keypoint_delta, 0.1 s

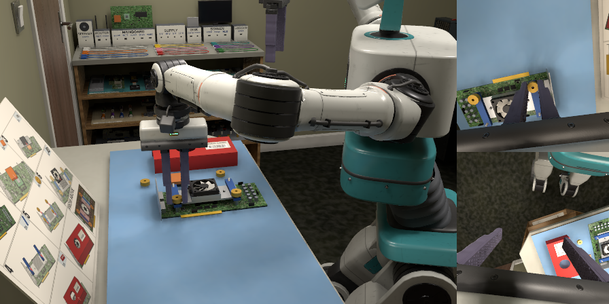R 124 267 1227, 0 100 0, -26 0 -97, 128. L -107 489 850, 0 100 0, -99 0 -15, 20. Base. Camera 1393, 0 41 91, 100 0 0

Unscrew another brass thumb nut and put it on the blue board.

R500500500 L500500499488500498511500502 B500500500
